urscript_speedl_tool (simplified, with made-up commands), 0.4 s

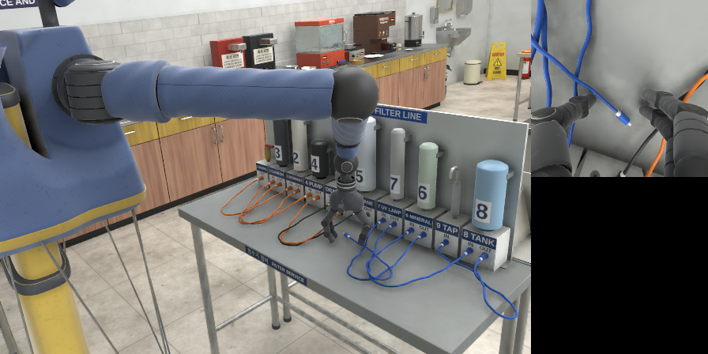R 207 763 1366, -1 100 2, -90 -2 43, 73, tips 0 -50 176, 15 46 178, -15 46 178. Camera 788, -3 36 93, 100 8 0

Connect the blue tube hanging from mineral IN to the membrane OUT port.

speedl(in_tool([-0.003, -0.017, -0.011, 0.01, 0.01, -0.73]), a=5)
rq_move(135)
set_thumb([0.000, 0.002, 0.008])
set_index([0.000, 0.000, 0.000])
set_middle([0.000, 0.000, 0.000])
